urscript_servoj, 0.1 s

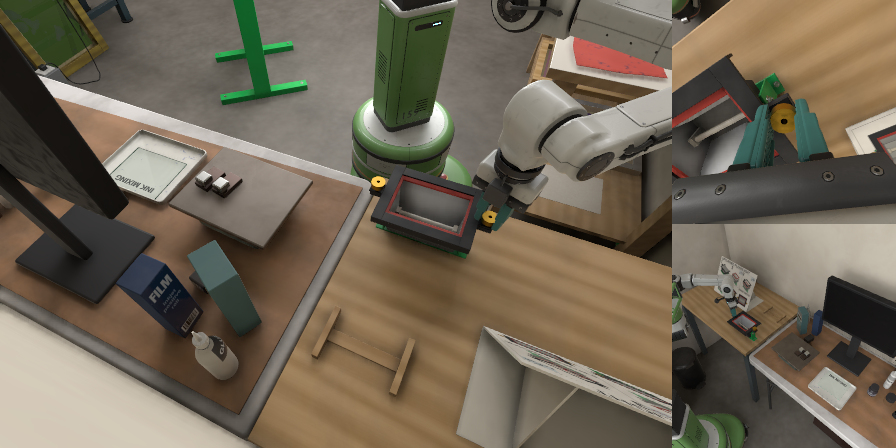R joints -19 96 91 109 -96 -86 -25, 665 -244 130, 0 0 -100, 90 43 0, 25. Torso joints 308. Base. Camera 957 -636 692, -55 18 -81, 35 94 -3
servoj([-0.3330, 1.6822, 1.5942, 1.9024, -1.6694, -1.5096, -0.4345])
rq_move(187)
set_torso([0.308])
set_base([0.000, 0.000, 0.0000])

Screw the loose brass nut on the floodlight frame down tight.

servoj([-0.3293, 1.6543, 1.5775, 1.9017, -1.6500, -1.5352, 0.0671])
rq_move(255)
set_torso([0.310])
set_base([0.000, 0.000, -0.0004])
